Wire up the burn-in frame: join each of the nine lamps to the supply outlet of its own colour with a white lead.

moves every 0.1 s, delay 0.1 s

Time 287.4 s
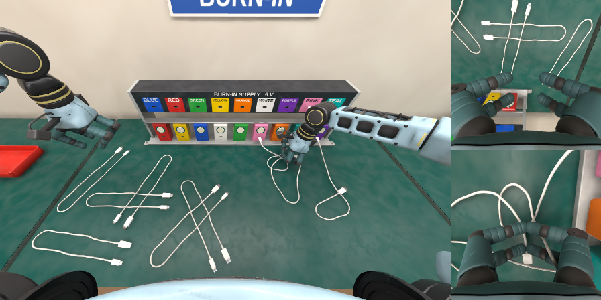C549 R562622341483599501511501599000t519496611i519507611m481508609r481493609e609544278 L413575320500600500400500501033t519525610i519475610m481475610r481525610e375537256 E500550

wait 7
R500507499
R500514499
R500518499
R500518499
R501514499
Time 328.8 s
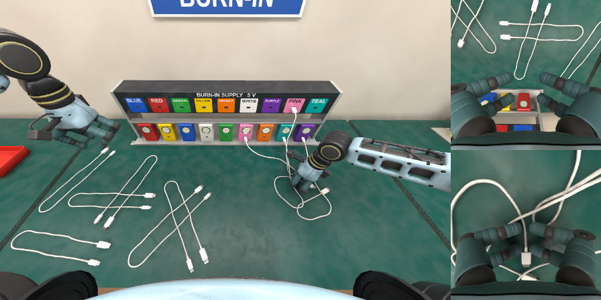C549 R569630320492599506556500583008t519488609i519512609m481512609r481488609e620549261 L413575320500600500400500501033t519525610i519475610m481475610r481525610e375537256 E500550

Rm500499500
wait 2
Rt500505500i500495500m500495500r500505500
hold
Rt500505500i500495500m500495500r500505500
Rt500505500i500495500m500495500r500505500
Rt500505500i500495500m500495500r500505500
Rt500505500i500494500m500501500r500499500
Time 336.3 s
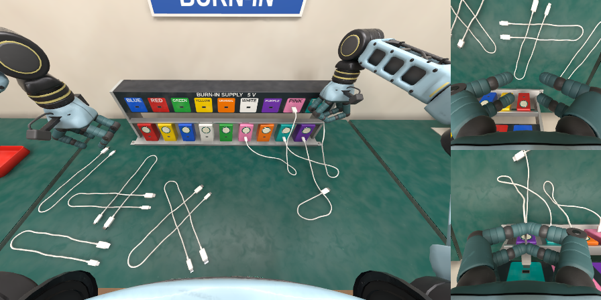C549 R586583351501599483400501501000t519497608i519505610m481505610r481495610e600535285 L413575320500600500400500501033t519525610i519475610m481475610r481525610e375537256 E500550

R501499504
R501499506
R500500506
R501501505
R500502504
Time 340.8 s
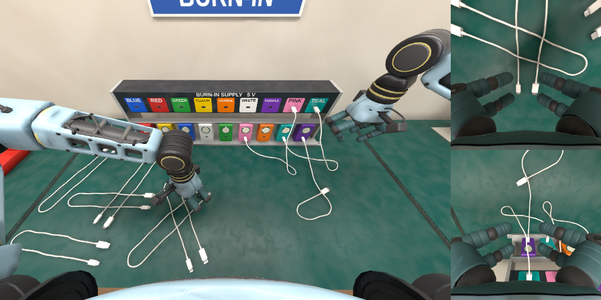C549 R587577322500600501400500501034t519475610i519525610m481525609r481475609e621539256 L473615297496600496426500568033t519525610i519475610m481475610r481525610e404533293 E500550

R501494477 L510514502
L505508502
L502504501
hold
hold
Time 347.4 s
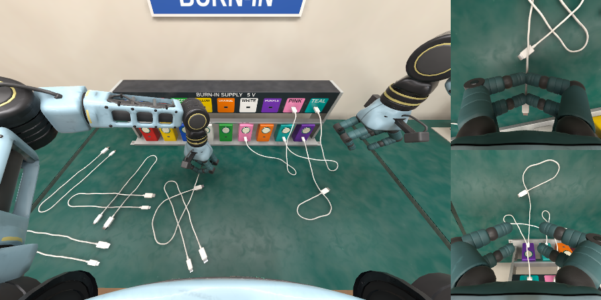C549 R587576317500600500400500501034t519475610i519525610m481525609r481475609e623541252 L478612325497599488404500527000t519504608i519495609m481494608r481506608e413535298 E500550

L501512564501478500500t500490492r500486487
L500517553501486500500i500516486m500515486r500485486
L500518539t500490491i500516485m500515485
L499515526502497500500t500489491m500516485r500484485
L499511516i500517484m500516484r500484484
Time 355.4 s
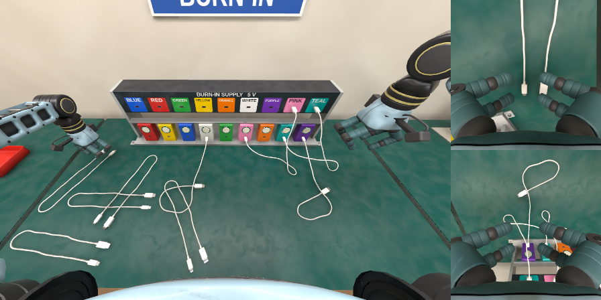C549 R587575317500600500400500501034t519475610i519525610m481525609r481475609e623541252 L371619347498600495408500540034t519525610i519475609m481475609r481525609e383546276 E500550

L503523496496500502500t500494499i500505500m500505500r500495500
L502524497496500502500t500497500i500505500m500505500r500495500
L501520499t500499500i500501500m500501500r500499500
Re500501501 L501516499t500496498i500505497m500505497r500495497e507505509
L501511499t500499500i500503500m500503500r500497500
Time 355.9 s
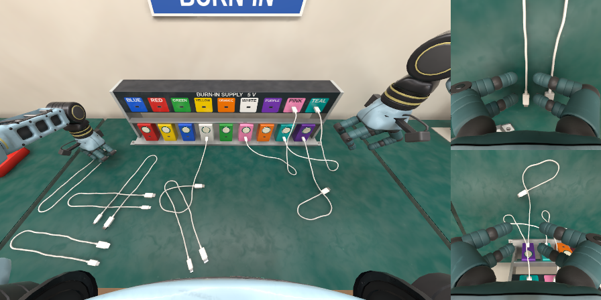C549 R587575317500600500400500501034t519475610i519525610m481525609r481475609e623541252 L372627346496599491408500540019t519517609i519482609m481481609r481519609e385549278 E500550

L500507499500500500500t500497499i500505498m500505498r500495498
L500504499t500501501i500499501m500499501r500501501
Li500500501m500500501r500500501
hold
Li500500501m500499502r500501502
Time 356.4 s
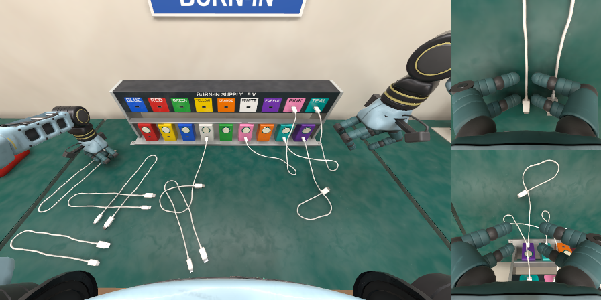C549 R587575317500600500400500501034t519475610i519525610m481525609r481475609e623541252 L372630346496599490408500540015t519515609i519484609m481485608r481515608e386550280 E500550

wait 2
L500500499t500495500i500505500m500504501r500496501
hold
L500500499t500495500i500505500m500504501r500496501
Lt500495500i500505500m500505500r500495500
Lt500495500i500505500m500505500r500495500
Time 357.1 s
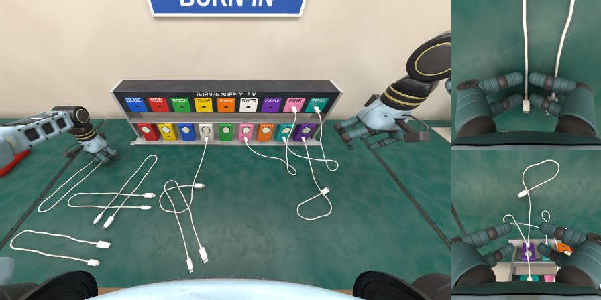C549 R587575317500600500400500501034t519475610i519525610m481525609r481475609e623541252 L372629346496599491408500540005t519510609i519489609m481489609r481512609e386550280 E500550

Lt500495500i500505500m500505500r500495500
Lt500496500i500505500m500499500r500495500
Lt500499499i500502498m500501499r500499499
Lt500497498i500505497m500504498r500496498
L500499499i500505496m500505498
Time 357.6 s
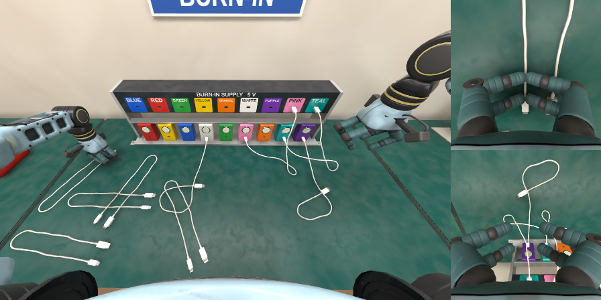C549 R587575317500600500400500501034t519475610i519525610m481525609r481475609e623541252 L372630346496599490408500540000t519506609i519493609m481492608r481507608e386550280 E500550

L500496499t500497498m500505498
L500492499r500497498
L500486499
L500481499t500497498m500504498r500497498
L500479499i500506496m500504497r500496497
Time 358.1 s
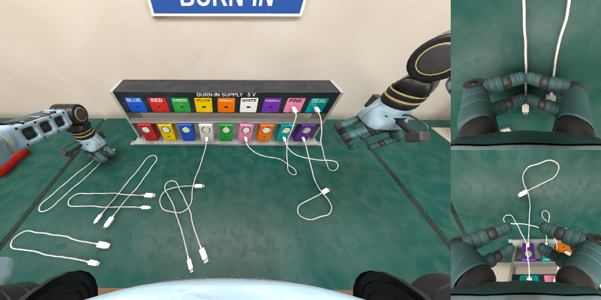C549 R587575317500600500400500501034t519475610i519525610m481525609r481475609e623541252 L372627346496599490408500540000t519505609i519494609m481494608r481506608e386549279 E500550

L501480499t500496497m500505496
L501486498i500507495r500495496
Lt500495497i500508495m500506496r500494496
Lt500495496i500508494m500507495r500493495
L500499499i500508494
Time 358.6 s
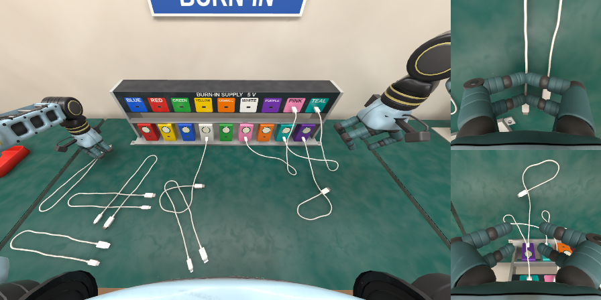C549 R587575317500600500400500501034t519475610i519525610m481525609r481475609e623541252 L372621346496599490408500540000t519505608i519494609m481494608r481506608e385547278 E500550

Lt500494496i500509493m500508494r500492494
Lt500494496
L501498499t500494495i500510492m500509493r500491493
L503490499t500493495i500511491
L507482498500499500500m500510492r500490492
L520477497500496500500t500493494i500512490m500511491
L534477496500494500500r500489491e497487494
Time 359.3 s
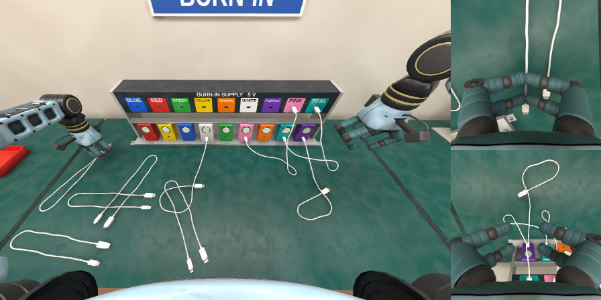C549 R587575317500600500400500501034t519475610i519525610m481525609r481475609e623541252 L373618346496599490408500539000t519505608i519494609m481494608r481506608e385546277 E500550

L550481495500491500500t500492494i500513489m500512490r500488490e498488496
L561486494499490500500t500492494e501489499
L567491492499489500500t500492493i500514488m500513489r500488489e503490502
L569494492499488499500t500491493r500487489e506490506
L570495492500488499500i500514487m500514488r500487488
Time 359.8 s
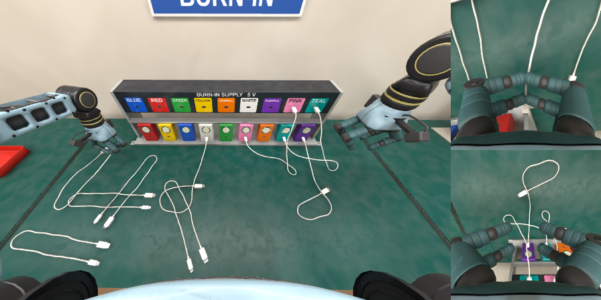C549 R587575317500600500400500501034t519475610i519525610m481525609r481475609e623541252 L393612344496599490404499528000t519504608i519495609m481494608r481506608e384542275 E500550

L571496492499488499500t500491492i500515486m500514487r500486487
L571496493499488499500t500490492
L571498495499488499500i500516486m500515486r500485486
L570502501500488499500i500516485e524496526
L565508508500489499500t500490491i500517484m500516485r500484485e530497530
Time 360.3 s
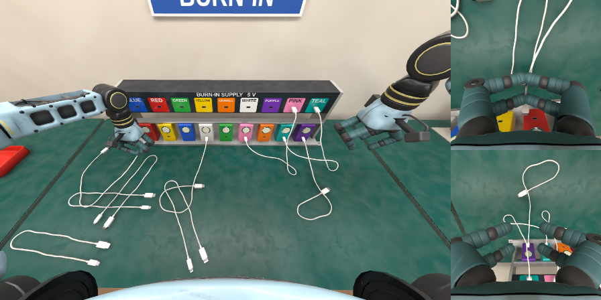C549 R587575317500600500400500501034t519475610i519525610m481525609r481475609e623541252 L423611342498599489401499511000t519504608i519495609m481494608r481506608e389538282 E500550

L551514517500491499500t500489491
L533518523i500517484m500517484r500483484
L517517524t500489490i500518483m500517483r500483483
L507515520t500488490i500518482
L502510513m500518482r500482482
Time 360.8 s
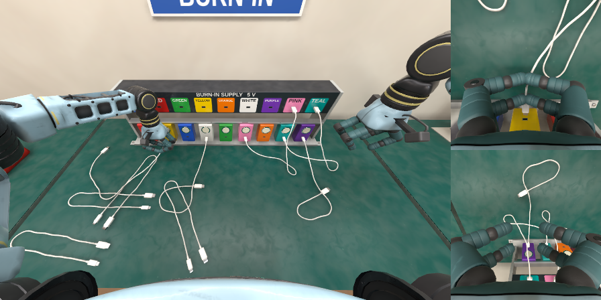C549 R587575317500600500400500501034t519475610i519525610m481525609r481475609e623541252 L436617349500599488400500503000t519504608i519495609m481494608r481506608e400540291 E500550

L500506507t500488489i500519481m500518481r500482481
Li500519480m500519480
Lt500487489r500481480
Lt500487488i500520479m500519479r500481479
Li500520479m500520479r500480479
Lt500487487i500521477m500520478r500480478
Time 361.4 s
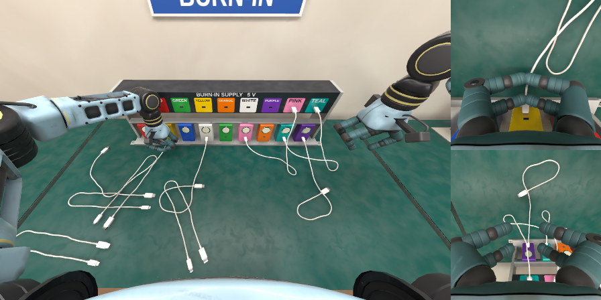C549 R587575317500600500400500501034t519475610i519525610m481525609r481475609e623541252 L437619351500599488400500503000t519504607i519495608m481495608r481506608e402542293 E500550

Lt500486487m500520477r500480477
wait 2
L499500502
L499501505
L499501507
L500502507
L500502506
L500502505
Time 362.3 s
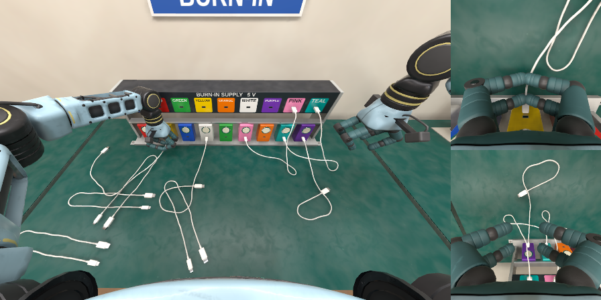C549 R587575317500600500400500501034t519475610i519525610m481525609r481475609e623541252 L437619353500599488400500503000t519504607i519495608m481495608r481506608e403543294 E500550

L499501504
L499501503
L499500504
L500500505
L500499506
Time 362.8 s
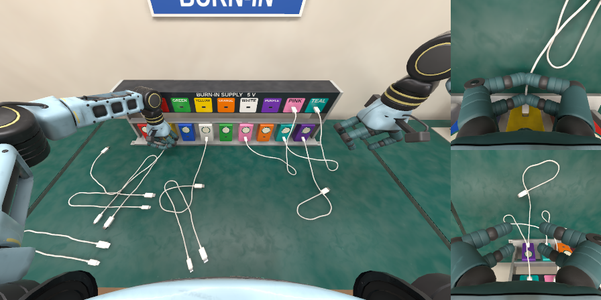C549 R587575317500600500400500501034t519475610i519525610m481525609r481475609e623541252 L436620355500599488400500503000t519504607i519495608m481495608r481506608e405544295 E500550

L500499507
L499499507
L499499507
hold
hold
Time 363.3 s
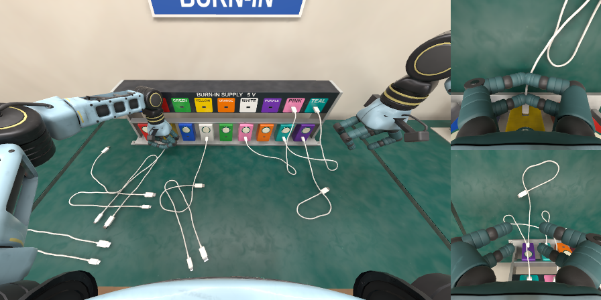C549 R587575317500600500400500501034t519475610i519525610m481525609r481475609e623541253 L436620357500599488400500503000t519504607i519495608m481495608r481506608e406544297 E500550

L500498506
hold
hold
hold
L500499506
hold
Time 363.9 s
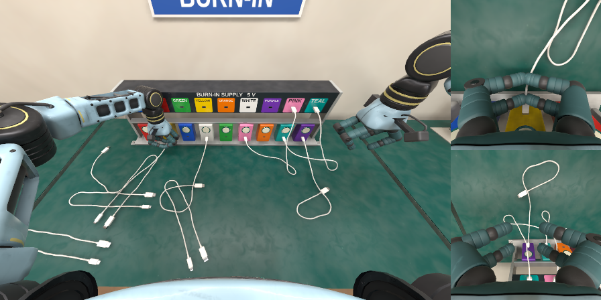C549 R587575317500600500400500501034t519475610i519525610m481525609r481475609e623541253 L437620357500599488400500503000t519504607i519495608m481495608r481506608e406544297 E500550

L500499507
L500499508
hold
hold
hold
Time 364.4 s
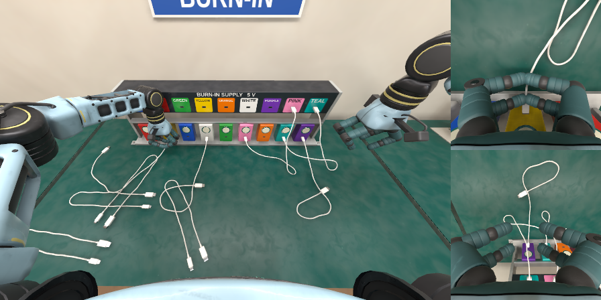C549 R587575317500600500400500501034t519475610i519525610m481525609r481475609e623541254 L437620358500599488400500503000t519504607i519495608m481495608r481506608e407545298 E500550

hold
L499499505t500489489i500518480m500518480r500482480
L499499503t500501497i500505492m500505492r500495492
L499499502t500514502i500487500m500487500r500512500
L499499501t500518502i500480501m500481501r500519501
L499499500t500516503i500481503m500478503r500522503
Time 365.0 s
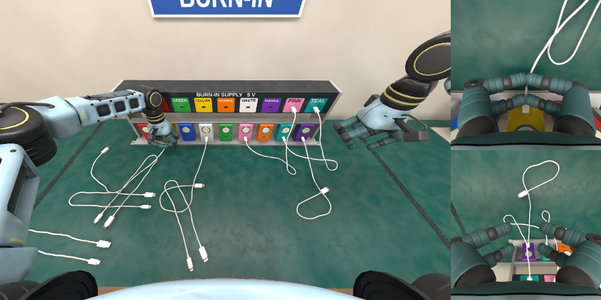C549 R587575317500600500400500501034t519475610i519525610m481525609r481475609e623541253 L437620358500599489400500503004t519511608i519491607m481491607r481509606e406544297 E500550

L500500496t500510501m500485502r500516502
L499497489m500494501r500506501
L499494483m500499500r500501500
L496491473501500500500m500501500r500500501e479488485
L492489465m500501500r500499500e472485478
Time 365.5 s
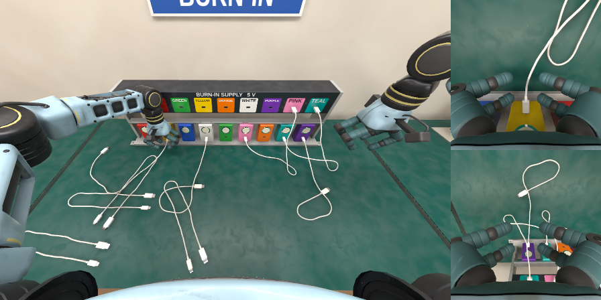C549 R587575316500600500400500501034t519475610i519525610m481525609r481475609e623541252 L436619354500599489400500503034t519525610i519475609m481475610r481525609e403543294 E500550

L476487461501502500500r500499500
L460487463501505500500
L444490472501507499500
L434493484501508499500m500499500
L428497494500508500500e477504473
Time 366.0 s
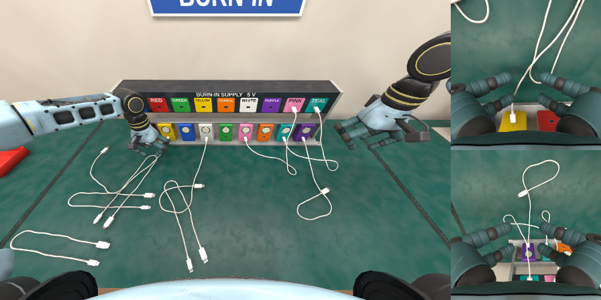C549 R587575317500600500400500501034t519475610i519525610m481525609r481475609e623541252 L426615343499600491400500507034t519525610i519475610m481476609r481525610e390539283 E500550

L426498500500508500500e483504478
L426499503501508501500e488503484
L426499504501508501500
L425499504501508501500
L425500504501508501500
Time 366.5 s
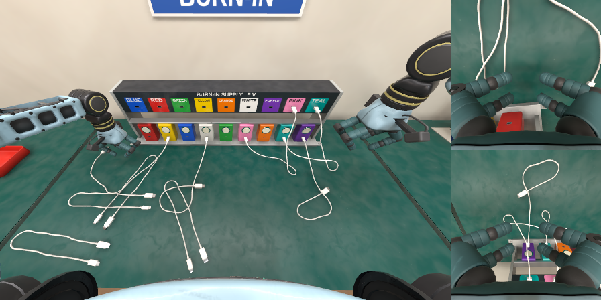C549 R587575317500600500400500501034t519475610i519525610m481525609r481475609e623541252 L396614343499600492402501519034t519525610i519475610m481475610r481525610e382542274 E500550

L425500505502509500500
L427501506502508500500
L435504507502508501500
L447507508502506501500
L466510509
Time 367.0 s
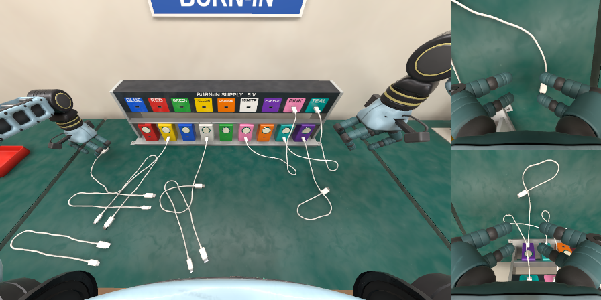C549 R587575317500600500400500501034t519475610i519525610m481525609r481475609e623541252 L371615346500600493404502528034t519525610i519475610m481475610r481525610e383545275 E500550

L482511509
L493510507501501501500
L498507505
hold
hold
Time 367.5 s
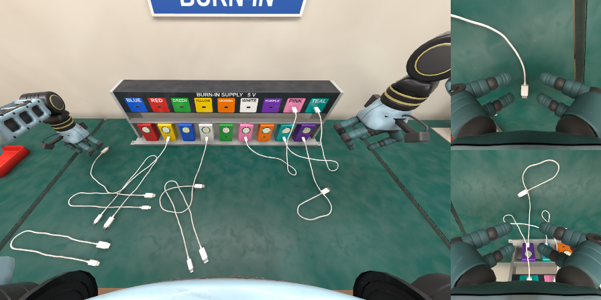C549 R587575317500600500400500501034t519475610i519525610m481525609r481475609e623541252 L362619349499600495405501532034t519525610i519475610m481475610r481525610e387549281 E500550

hold
hold
L502508498499502501500t500495500i500505500m500505500r500496500
L502517497497503502500
L502523497496503502500t500495500r500494500
L502524498496502502500t500495500i500505500m500505500r500495500
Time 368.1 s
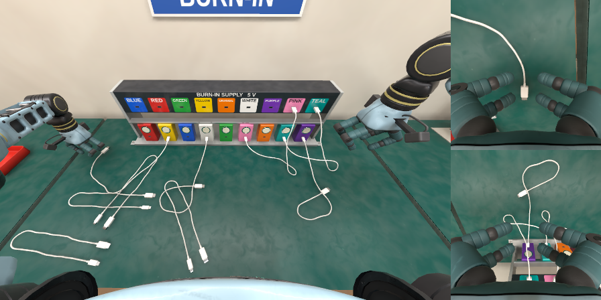C549 R587575317500600500400500501034t519475610i519525610m481525609r481475609e623541252 L362622349498600493406500533026t519521609i519479609m481478609r481521610e389551283 E500550

L501520498497501502500t500496497i500507496m500507496r500494496
L501515499t500498500i500503500m500503500r500498500
L500511498t500496497i500506496m500506496r500493496
L501507498t500500501i500500501m500500501r500500501
L500504498500500500500i500499501m500499501r500501501
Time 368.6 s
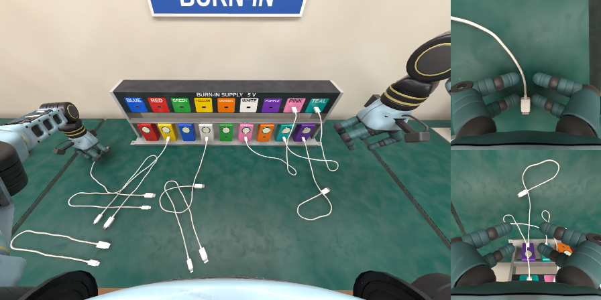C549 R587575317500600500400500501034t519475610i519525610m481525609r481475609e623541252 L362629349496599490406500535014t519515608i519485607m481485607r481514607e392555285 E500550

hold
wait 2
Lr500502501
Lm500498502r500502502
L501500499t500495500i500505500m500503501r500497501
L501499499m500504501r500496501
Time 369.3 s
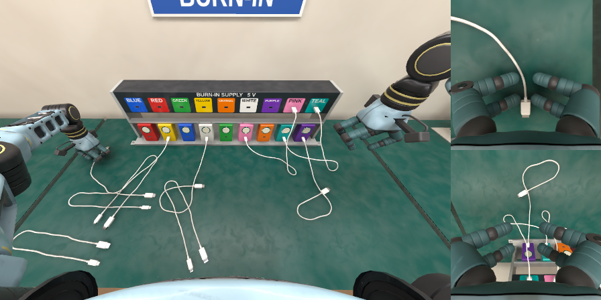C549 R587576317500600500400500501034t519475610i519525610m481525609r481475609e623541252 L362630349496599490406500535017t519516609i519484609m481484608r481515608e392555286 E500550

L501499499t500495500
Lt500495500i500505500m500504500r500495500
Lt500495500i500505500m500505500r500495500
Lt500495500r500495500
Lt500495500i500505500m500504500r500495500
